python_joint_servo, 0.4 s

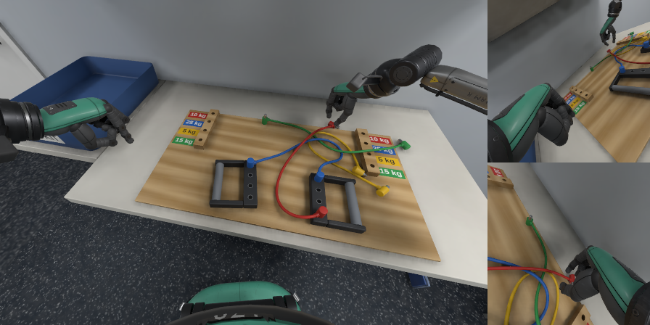R joints 79 70 -74 101 -107 55 -161, 564 -306 82, -1 0 -100, 97 25 0, 12, tips 15 28 124, 15 65 126, 7 44 74, -10 40 66, -22 39 59. L joints 51 96 -50 128 111 -27 -19, 449 232 139, 21 -29 -93, -73 59 -35, 0, tips 21 -44 80, 18 -47 124, 6 -44 74, -10 -40 67, -23 -39 60. Torso joints 242. Base. Camera 135 -5 437, 61 -5 -79, -7 -100 1
right.servo_j([1.379, 1.224, -1.287, 1.765, -1.871, 0.959, -2.807])
right.gripper.move(0.012)
right.move_thumb(0.015, 0.028, 0.124)
right.move_index(0.015, 0.065, 0.126)
right.move_middle(0.007, 0.044, 0.074)
right.move_ring(-0.010, 0.040, 0.066)
right.move_little(-0.022, 0.039, 0.059)
left.servo_j([0.888, 1.681, -0.881, 2.229, 1.933, -0.463, -0.331])
left.gripper.move(0.000)
left.move_thumb(0.021, -0.044, 0.080)
left.move_index(0.018, -0.047, 0.124)
left.move_middle(0.006, -0.044, 0.074)
left.move_ring(-0.010, -0.040, 0.067)
left.move_little(-0.023, -0.039, 0.060)
torso.move(0.242)
base.move(0.000, 0.000, 0.000)

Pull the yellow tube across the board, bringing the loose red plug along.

right.servo_j([1.351, 1.180, -1.303, 1.700, -1.910, 0.920, -2.787])
right.gripper.move(0.011)
right.move_thumb(0.015, 0.029, 0.124)
right.move_middle(0.007, 0.044, 0.073)
right.move_little(-0.021, 0.039, 0.059)
left.servo_j([0.887, 1.679, -0.881, 2.228, 1.930, -0.464, -0.329])
left.move_thumb(0.022, -0.044, 0.081)
left.move_index(0.017, -0.048, 0.124)
